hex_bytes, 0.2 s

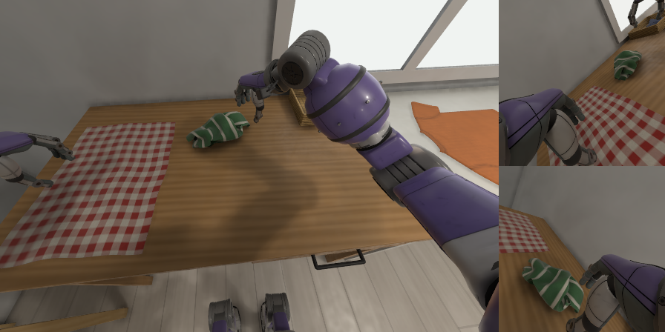R -3 297 421, -12 98 16, -59 -20 78, 63, tips 15 8 124, 21 85 126, 4 87 125, -13 85 122. L -446 314 221, 3 99 15, -17 15 -97, 53, tips 15 -13 124, 21 -81 125, 4 -81 126, -13 -82 122. Base. Head -6 54. Camera 1259, 0 81 59, 100 0 0

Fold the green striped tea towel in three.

7D085E88E85080D7826B48018168008008008008017CC8008007EE80091E6F18777C87F27026FE800800800800800800800800800800800800800800800800800
